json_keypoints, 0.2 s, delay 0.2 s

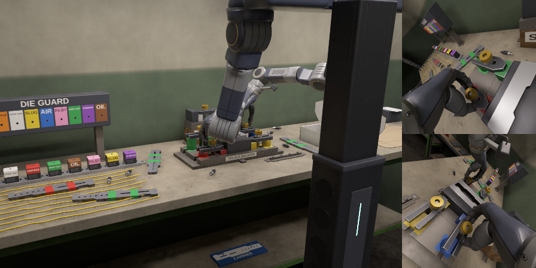R 562 -118 113, 0 0 -100, -17 99 0, 38, tips 15 20 124, 24 74 125, 6 73 125, -9 40 66, -21 39 60. L 455 105 96, 1 0 -100, -47 -88 -1, 38, tips 15 -20 124, 24 -73 125, 6 -74 125, -10 -40 66, -21 -40 59. Base. Camera -778 804 518, 85 -45 -27, -46 -89 1
{"right": {"points": [562.4, -118.4, 232.8, 566.8, -147.2, 112.8, 557.0, -89.6, 112.8], "thumb": [14.5, 20.1, 124.3], "index": [23.9, 73.7, 125.3], "middle": [6.4, 73.3, 125.3], "ring": [-9.5, 39.8, 65.8], "little": [-20.8, 39.0, 59.8]}, "left": {"points": [454.8, 104.7, 215.5, 441.7, 79.6, 95.3, 469.2, 130.7, 95.7], "thumb": [14.5, -20.3, 124.5], "index": [24.0, -73.0, 125.4], "middle": [6.4, -73.6, 125.0], "ring": [-9.7, -40.3, 65.9], "little": [-20.9, -39.5, 59.1]}, "base": [0.0, 0.0, 0.000]}

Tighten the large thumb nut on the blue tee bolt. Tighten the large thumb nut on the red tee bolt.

{"right": {"points": [560.1, -118.3, 233.8, 565.0, -147.7, 113.8, 554.5, -89.5, 113.7], "thumb": [14.6, 19.9, 124.3], "index": [23.9, 73.6, 125.3], "middle": [6.4, 74.1, 125.3], "little": [-20.6, 39.0, 60.0]}, "left": {"points": [452.5, 105.2, 216.2, 439.7, 79.8, 96.0, 466.4, 131.6, 96.4], "thumb": [14.6, -20.3, 124.5], "index": [24.0, -73.0, 125.3], "ring": [-9.7, -40.4, 65.0], "little": [-20.7, -39.6, 59.2]}, "base": [0.1, 0.2, 0.000]}
